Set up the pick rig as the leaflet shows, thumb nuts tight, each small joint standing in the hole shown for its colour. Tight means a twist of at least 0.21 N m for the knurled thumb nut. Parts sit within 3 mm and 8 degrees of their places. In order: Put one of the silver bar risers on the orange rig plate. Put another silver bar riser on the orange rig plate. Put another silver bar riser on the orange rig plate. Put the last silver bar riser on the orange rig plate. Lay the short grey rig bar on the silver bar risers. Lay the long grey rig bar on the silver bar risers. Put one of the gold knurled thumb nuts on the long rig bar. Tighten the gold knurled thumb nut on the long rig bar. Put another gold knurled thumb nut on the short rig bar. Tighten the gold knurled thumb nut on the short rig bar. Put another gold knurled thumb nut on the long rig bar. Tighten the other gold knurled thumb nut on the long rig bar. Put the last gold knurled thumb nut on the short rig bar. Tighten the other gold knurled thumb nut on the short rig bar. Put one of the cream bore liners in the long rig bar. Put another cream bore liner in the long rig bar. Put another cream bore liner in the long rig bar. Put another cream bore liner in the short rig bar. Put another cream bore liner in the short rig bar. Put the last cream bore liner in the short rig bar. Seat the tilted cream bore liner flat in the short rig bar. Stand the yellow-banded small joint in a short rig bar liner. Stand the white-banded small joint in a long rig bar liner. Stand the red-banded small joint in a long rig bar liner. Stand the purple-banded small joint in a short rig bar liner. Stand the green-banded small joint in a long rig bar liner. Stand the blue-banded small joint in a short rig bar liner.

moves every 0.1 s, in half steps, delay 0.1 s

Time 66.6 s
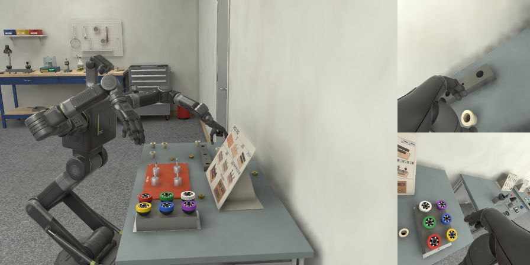C515 R436598587500600500572500430096t515488623i521606624m504606625r487607622l472604602e349585587 L530659773500600501402500480059t515490624i524416626m506416625r490460566l479461560e446594817

L576510575500512498500e516522476
L564508565500510498500
L553504553500508498500
L536502536500506498500
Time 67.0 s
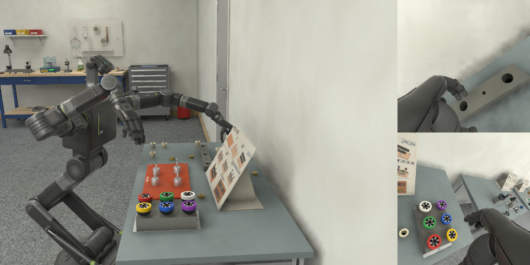C515 R436598587500600500572500430096t515488623i521606624m504606625r487607622l472604602e349586587 L546661788500600501401500488059t515490624i524416626m506416625r490460566l479461560e449599813

L522500520500504498500
hold
L500498502
L498498500
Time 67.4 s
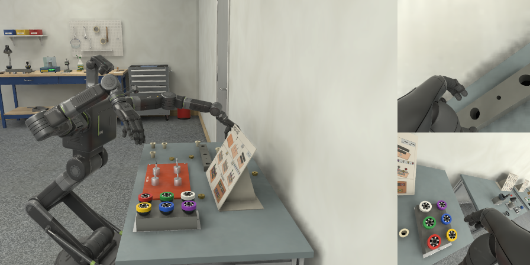C515 R436598587500600500572500430096t515488623i521606624m504606625r487607622l472604602e349586587 L552662794500600500400500492059t515490624i524416626m506416625r490460566l479461560e451602809

hold
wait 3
L496498499
hold
hold
